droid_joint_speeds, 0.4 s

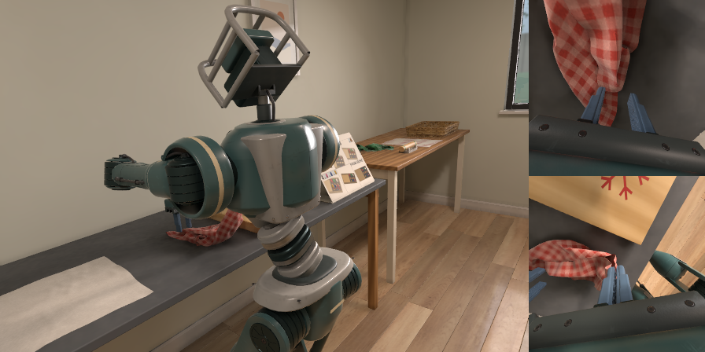R joints 85 51 -82 131 -89 95 135, 331 -165 963, 0 0 -100, -81 -58 0, 2. L joints 87 6 -104 71 -88 76 74, 501 -12 857, 0 0 -100, -16 99 0, 38. Torso joints 382. Base. Camera -569 630 1336, 68 -69 -25, -73 -68 -8

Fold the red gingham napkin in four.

[0.00, 0.00, 0.00, 0.00, 0.00, 0.00, 0.00, 0.95, -0.11, -0.07, -0.04, -0.15, -0.05, -0.08, -0.03, 0.66, 0.000, 0.000, 0.000, 0.000]
